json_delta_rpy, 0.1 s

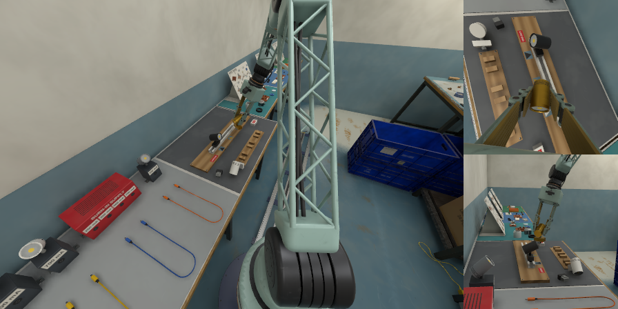R 792 -352 151, 15 35 -92, 98 7 19, 44. Base. Head -32 45. Camera 49 167 716, 60 -38 -70, -53 -85 0

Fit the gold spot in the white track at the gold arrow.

{"arm": {"position": {"x": 4.2, "y": 8.8, "z": 1.3}, "rotation": {"roll": 0.1, "pitch": 0.0, "yaw": 4.0}, "grip": 0.20}}
